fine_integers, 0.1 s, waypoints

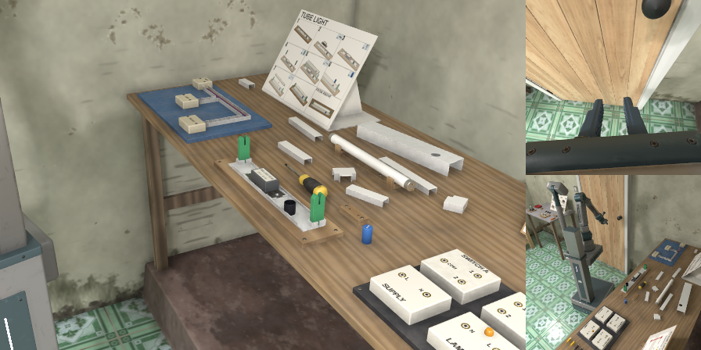R 526 3 1014, 69 -2 -73, -4 -100 -1, 28. Base. Camera -1095 214 1528, 67 -59 -44, -66 -75 1
52649,305,101407,29191,-628,11583,2763,0,0,0

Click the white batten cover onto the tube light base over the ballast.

52695,307,101376,29210,-584,11394,2763,1671,-43,-599
